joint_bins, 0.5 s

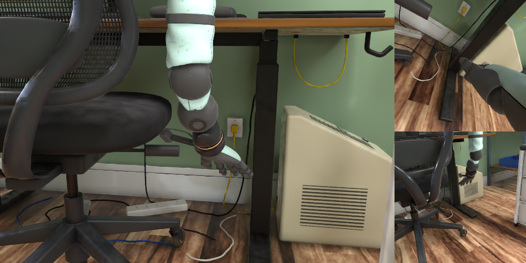R joints 67 -66 74 -34 7 -67, 28 331 327, 0 0 -100, 100 0 0, 28, tips 55 104 74, 30 140 101, 5 153 102, -20 145 98, -44 121 87. Torso joints 148. Base. Camera -680 14 651, 87 44 -23, 45 -89 0

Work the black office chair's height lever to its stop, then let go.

128 141 110 112 117 95 75 128 128 128 128 128 128 128 128 128 128 128 128 128 127 129 128 128 128 128
